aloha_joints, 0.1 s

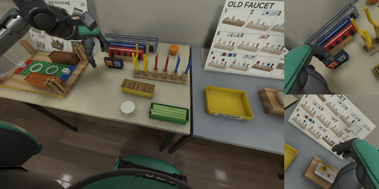R joints 110 104 -74 123 -89 79 -161, 401 -412 284, 0 0 -100, 100 2 0, 96, tips 15 -12 123, 21 106 124, 4 106 125, -13 107 122, -28 104 102. L joints 33 69 -12 131 59 -84 41, 461 269 177, 1 -1 -100, -100 4 -1, 74, tips 15 -2 125, 24 -91 125, 6 -91 125, -10 -40 66, -21 -39 60. Torso joints 222. Base. Head 13 48. Camera 139 18 460, 53 15 -83, 22 -97 -3
[0.575, 1.202, -0.218, 2.288, 1.024, -1.464, 0.709, 0.77, 0.015, -0.002, 0.125, 0.024, -0.091, 0.125, 0.006, -0.091, 0.125, -0.010, -0.040, 0.066, -0.021, -0.039, 0.060, 1.926, 1.809, -1.294, 2.142, -1.557, 1.383, -2.809, 1.00, 0.015, -0.012, 0.123, 0.021, 0.106, 0.124, 0.004, 0.106, 0.125, -0.013, 0.107, 0.122, -0.028, 0.104, 0.102, 0.222, 0.000, 0.000, 0.000, 0.225, 0.837]

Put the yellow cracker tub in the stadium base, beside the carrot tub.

[0.792, 1.011, -0.421, 2.333, 0.913, -1.647, 0.806, 0.78, 0.015, -0.002, 0.125, 0.024, -0.091, 0.125, 0.006, -0.091, 0.125, -0.010, -0.040, 0.066, -0.021, -0.039, 0.060, 1.926, 1.810, -1.294, 2.141, -1.555, 1.382, -2.811, 1.00, 0.015, -0.012, 0.123, 0.021, 0.106, 0.124, 0.004, 0.106, 0.125, -0.013, 0.107, 0.122, -0.028, 0.104, 0.102, 0.223, 0.000, 0.000, 0.000, 0.225, 0.837]
